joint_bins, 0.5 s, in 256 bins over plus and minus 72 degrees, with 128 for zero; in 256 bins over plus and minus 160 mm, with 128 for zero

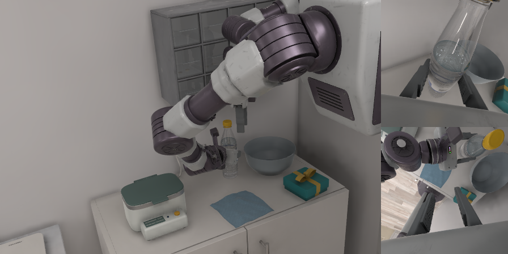R joints 95 -8 -108 84 -72 7 132, 464 83 1067, 0 0 -100, 77 -64 0, 44. L joints 49 30 -107 68 23 2 68, 610 55 904, 63 -67 -40, -73 -68 0, 56. Torso joints 914. Camera -528 642 1607, 85 -33 -42, -40 -91 -10

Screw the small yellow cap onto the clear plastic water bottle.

128 128 128 128 128 128 128 108 124 123 131 116 129 131 130 128 128
